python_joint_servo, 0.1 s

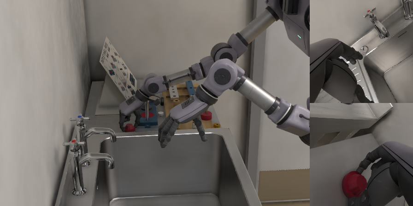R joints 42 -3 32 5 -34 -28, 695 -229 16, 11 -16 -98, 92 39 4, 31, tips 14 12 124, 23 73 126, 5 43 69, -11 40 61, -27 38 55. L joints 17 41 115 38 -89 16, 520 425 293, 0 0 -100, -100 0 0, 96, tips 15 12 123, 26 -105 124, 5 -106 125, -16 -106 122, -40 -102 103. Torso joints 588. Base. Camera 634 1608 923, -3 -92 -40, -100 4 -3
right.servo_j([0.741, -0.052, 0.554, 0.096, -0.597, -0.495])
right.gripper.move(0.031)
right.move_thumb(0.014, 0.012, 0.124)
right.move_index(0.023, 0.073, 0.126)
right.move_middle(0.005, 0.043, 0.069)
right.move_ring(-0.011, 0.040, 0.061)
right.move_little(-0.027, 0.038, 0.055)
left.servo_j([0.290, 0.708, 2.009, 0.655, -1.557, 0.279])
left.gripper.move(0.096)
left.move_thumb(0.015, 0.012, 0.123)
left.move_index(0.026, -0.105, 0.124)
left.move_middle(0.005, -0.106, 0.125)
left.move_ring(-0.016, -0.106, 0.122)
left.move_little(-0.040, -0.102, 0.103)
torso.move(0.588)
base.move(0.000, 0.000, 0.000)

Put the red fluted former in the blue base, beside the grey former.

right.servo_j([0.741, -0.052, 0.553, 0.099, -0.594, -0.498])
right.gripper.move(0.016)
right.move_thumb(0.016, 0.030, 0.122)
right.move_index(0.022, 0.058, 0.122)
right.move_middle(0.005, 0.043, 0.066)
right.move_ring(-0.011, 0.040, 0.059)
right.move_little(-0.027, 0.039, 0.053)
